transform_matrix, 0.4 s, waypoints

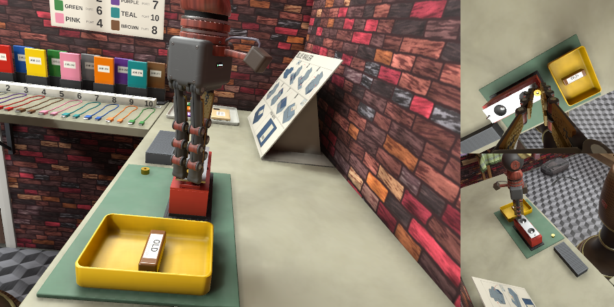R 707 73 98, -1 0 -100, -10 -100 0, 15. Camera 884 -328 286, -27 90 -35, 94 33 12
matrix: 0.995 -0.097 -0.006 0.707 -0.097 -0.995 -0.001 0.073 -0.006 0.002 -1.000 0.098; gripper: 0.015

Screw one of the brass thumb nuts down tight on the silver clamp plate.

matrix: 0.953 -0.303 -0.006 0.707 -0.303 -0.953 0.000 0.072 -0.006 0.002 -1.000 0.098; gripper: 0.006
